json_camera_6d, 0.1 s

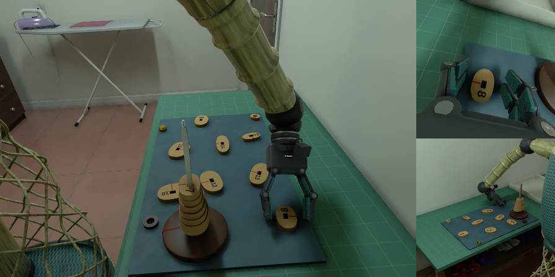R 171 158 589, -3 98 -22, -100 -1 9, 73. Camera 498, -5 -84 -54
{"arm": {"position": [0.171, 0.158, 0.589], "rotation": [-0.086, -0.216, -0.973, -0.996, -0.006, 0.089], "gripper": 0.073}}

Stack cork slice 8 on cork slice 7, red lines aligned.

{"arm": {"position": [0.171, 0.159, 0.589], "rotation": [-0.086, -0.216, -0.973, -0.996, -0.007, 0.089], "gripper": 0.037}}
